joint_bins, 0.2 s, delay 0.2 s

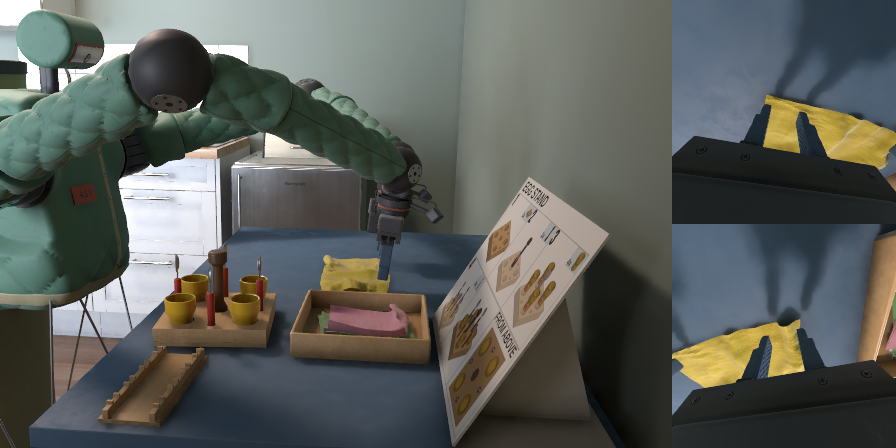R joints 115 21 -124 89 -59 72 49, 824 -37 45, -11 -1 -99, 9 -100 0, 36. L joints 110 38 -116 98 111 -78 68, 791 164 39, -12 -3 -99, 25 -97 0, 36. Torso joints 461. Base. Camera 994 -1276 419, -21 95 -22, 98 22 2

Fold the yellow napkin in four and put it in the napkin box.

127 128 128 127 129 129 126 77 127 128 128 127 129 128 128 84 128 128 128 128
